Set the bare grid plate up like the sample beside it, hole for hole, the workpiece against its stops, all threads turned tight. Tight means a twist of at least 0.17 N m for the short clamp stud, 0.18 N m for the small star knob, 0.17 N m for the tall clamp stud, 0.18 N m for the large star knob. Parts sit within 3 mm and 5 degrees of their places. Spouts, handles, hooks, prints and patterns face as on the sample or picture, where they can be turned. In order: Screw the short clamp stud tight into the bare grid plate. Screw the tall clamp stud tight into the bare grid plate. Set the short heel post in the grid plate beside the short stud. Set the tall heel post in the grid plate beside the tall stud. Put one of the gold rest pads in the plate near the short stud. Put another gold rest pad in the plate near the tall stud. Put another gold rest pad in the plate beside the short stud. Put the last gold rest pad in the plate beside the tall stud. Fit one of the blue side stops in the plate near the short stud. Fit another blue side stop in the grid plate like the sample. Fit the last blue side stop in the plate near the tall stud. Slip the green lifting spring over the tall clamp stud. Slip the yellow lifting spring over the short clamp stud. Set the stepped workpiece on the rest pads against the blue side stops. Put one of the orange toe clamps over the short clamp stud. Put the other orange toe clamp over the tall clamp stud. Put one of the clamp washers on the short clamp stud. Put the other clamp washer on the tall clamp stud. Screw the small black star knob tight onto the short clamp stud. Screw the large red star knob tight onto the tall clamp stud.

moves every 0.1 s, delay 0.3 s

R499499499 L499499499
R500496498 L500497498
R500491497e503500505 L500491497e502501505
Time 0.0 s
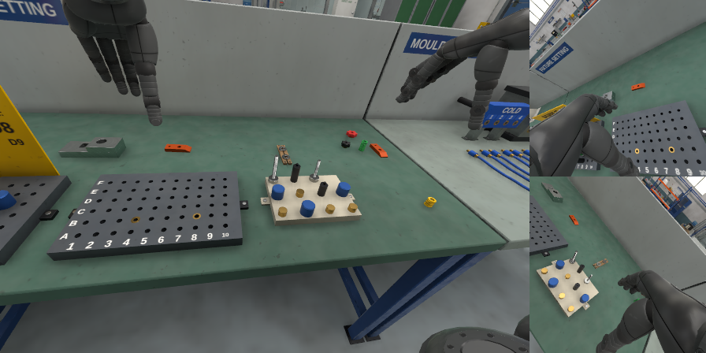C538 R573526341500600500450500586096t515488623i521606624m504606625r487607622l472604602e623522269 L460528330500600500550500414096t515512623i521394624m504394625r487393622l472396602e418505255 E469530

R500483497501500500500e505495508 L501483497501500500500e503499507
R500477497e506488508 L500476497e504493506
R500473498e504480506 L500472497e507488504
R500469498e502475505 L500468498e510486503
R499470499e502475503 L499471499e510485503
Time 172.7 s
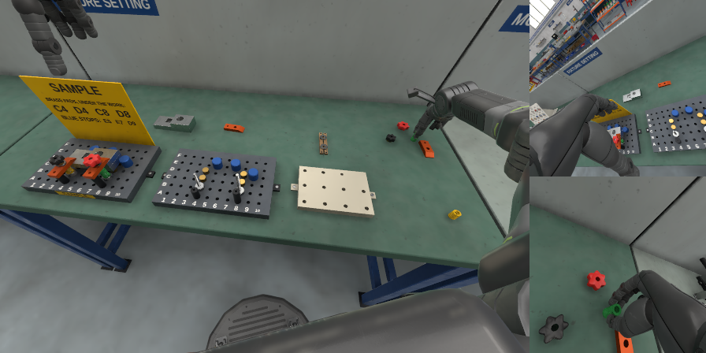C552 R639626404500600500561499579014t515529625i524557626m506559626r490541566l479539560e609556310 L436528331500600500521500402096t515512623i521394624m504394625r487393622l472396602e382517270 E488551

R496479497500497500500m499494497r499500497l501500497
R485470493500493500500
R471466487500489500500i499492497r500500497
R458468482500486500500m500494498r500501497l500500498
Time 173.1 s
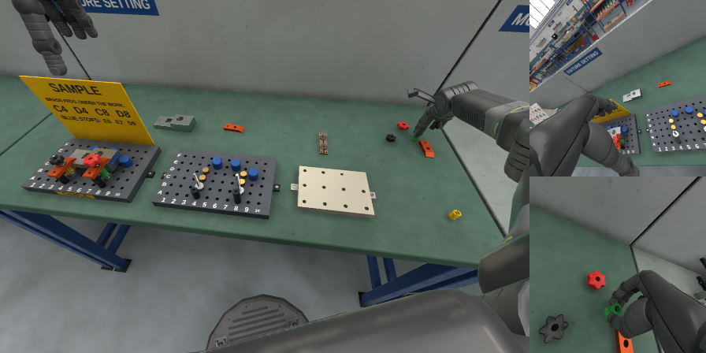C552 R639626404500600500561500579011t515531624i524556625m507559625r491540563l479539557e609555310 L436528331500600500521500402096t515512623i521394624m504394625r487393622l472396602e382517270 E488551

R451472479500485500500
R447478478500485501500
R446481478500485501500r500501498l500501498e513493481 Le501500501
R445484477499485500500e509494485
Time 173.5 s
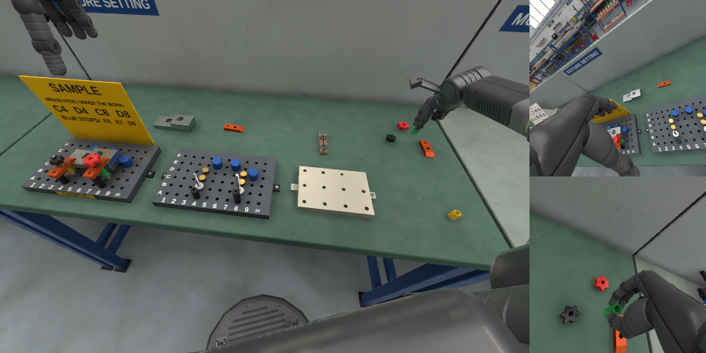C552 R629614400501600500550499586011t515531624i524556625m506558625r490540560l479539554e617549301 L436528331500600500521500402096t515512623i521394624m504394625r487393622l472396602e382517270 E488551

R445486477499484500500e507496488
R444487477499484501500r499501498l500501499e505498491
R444488477500484501500
R444489477500485500500
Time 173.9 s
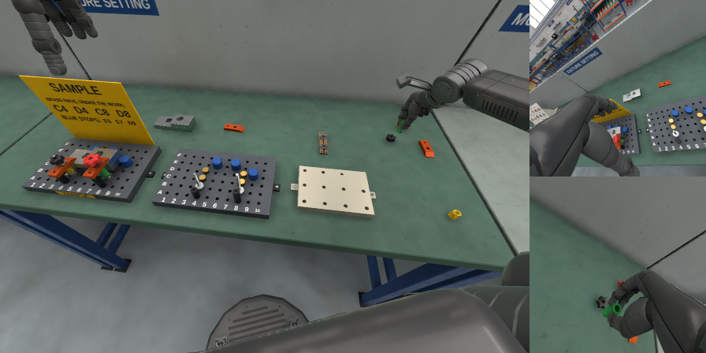C552 R609607392501600501532499595011t515531624i525556625m506558625r490542557l479540552e622546293 L436528332500600500521500402096t515512623i521394624m504394625r487393622l472396602e382517270 E488551

R444489477500485500500
R444490477499485500500
R444491477499484501500
R443492477499484501500t502511497i498493498m500495498r500501500l500501500e493493510
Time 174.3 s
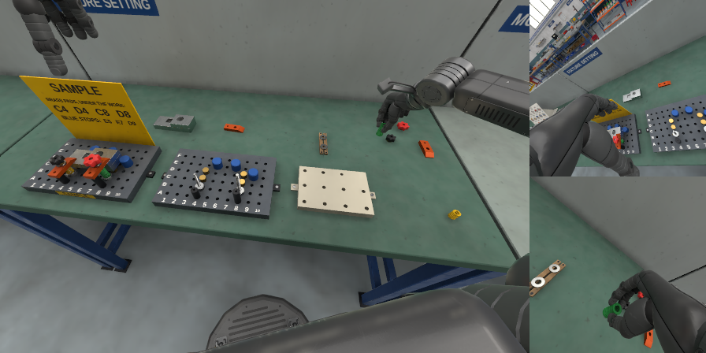C552 R588603383501600501511499599011t515532624i525556625m506558625r490542556l478541551e624546290 L436528332500600500521500402096t515512623i521394624m504394625r487393622l472396602e382517270 E488551

R444492477500485500500t502509498i498494498m500496498e492490512
R444492477500485500500
R444493477500485500500
R444494477499484500500m500497499
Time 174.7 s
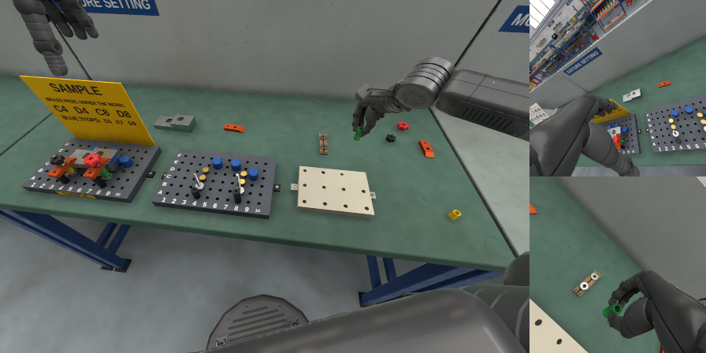C552 R566600375500600500490500600011t515531624i525556625m506558625r490543556l478541551e623545293 L436528332500600500521500402096t515512623i521394624m504394625r487393622l472396602e382517271 E488551

R444494477500484500500
R444494477500485501500e479490523
R444494477500485501500
R444495477500485500500
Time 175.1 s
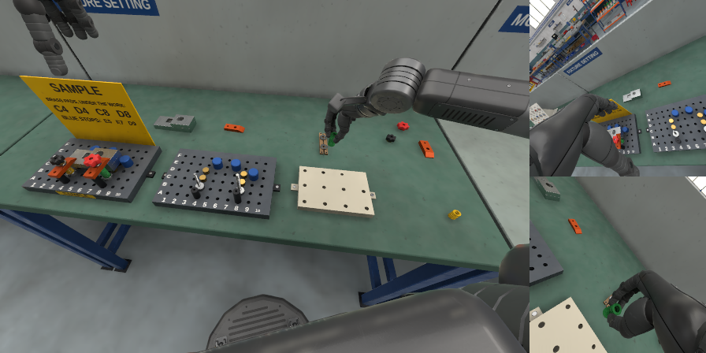C552 R544597366501600500470500595011t515531624i524556625m506558625r490543556l478542551e618542300 L436528332500600500521500402096t515512623i521394624m504394625r487393622l472396602e382517271 E488551

R444496476500485500500
R444497476500484500500
R445497477500484501500e463491525
R444498477500485501500
